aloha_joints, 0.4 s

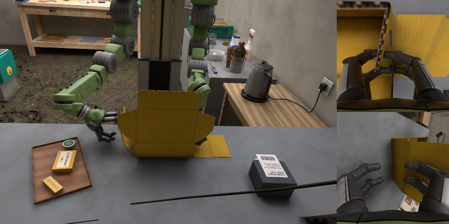R joints 24 11 52 21 101 -133 -58, 542 -194 52, 2 82 -57, 1 57 82, 47, tips 18 -31 131, 18 31 131, -18 31 130, -18 -31 131. L joints -9 1 54 48 40 -119 -43, 566 118 10, 11 -2 -99, 4 100 -2, 0, tips 17 -12 129, 18 -27 138, -18 -8 124, -18 8 126. Torso joints 717. Base. Camera 1347 -79 674, -84 9 -54, 7 100 6
[-0.159, 0.010, 0.942, 0.842, 0.706, -2.073, -0.751, 0.00, 0.017, -0.012, 0.129, 0.018, -0.027, 0.138, -0.018, -0.008, 0.124, -0.018, 0.008, 0.126, 0.417, 0.197, 0.916, 0.371, 1.771, -2.330, -1.014, 0.37, 0.018, -0.031, 0.131, 0.018, 0.031, 0.131, -0.018, 0.031, 0.130, -0.018, -0.031, 0.131, 0.717, 0.000, 0.000, 0.000]

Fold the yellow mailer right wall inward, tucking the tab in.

[-0.171, 0.006, 0.909, 0.848, 0.661, -2.027, -0.756, 0.00, 0.018, -0.024, 0.117, 0.018, -0.016, 0.140, -0.018, 0.000, 0.120, -0.018, 0.000, 0.120, 0.339, 0.109, 0.990, 0.428, 1.753, -2.267, -0.969, 0.37, 0.018, -0.031, 0.131, 0.018, 0.031, 0.131, -0.018, 0.031, 0.130, -0.018, -0.030, 0.131, 0.716, 0.000, 0.000, 0.000]
